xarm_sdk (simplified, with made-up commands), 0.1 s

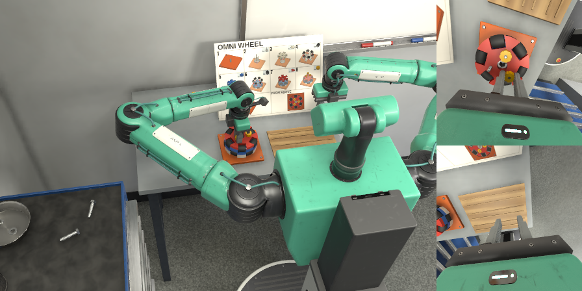R 495 -133 155, 1 0 -100, 0 -100 0, 35. L 477 183 91, 0 0 -100, -100 -7 0, 20. Base. Camera -615 450 1362, 64 -11 -76, -17 -99 1
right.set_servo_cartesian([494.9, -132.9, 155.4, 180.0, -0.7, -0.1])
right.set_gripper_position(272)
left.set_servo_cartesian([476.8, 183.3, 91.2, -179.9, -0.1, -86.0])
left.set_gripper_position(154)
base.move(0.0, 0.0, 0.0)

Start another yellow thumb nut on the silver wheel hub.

right.set_servo_cartesian([495.0, -132.9, 155.3, 179.9, -0.7, -0.1])
left.set_servo_cartesian([476.5, 184.2, 90.4, -180.0, -0.2, -116.2])
left.set_gripper_position(72)
base.move(-0.2, -0.1, 0.0)
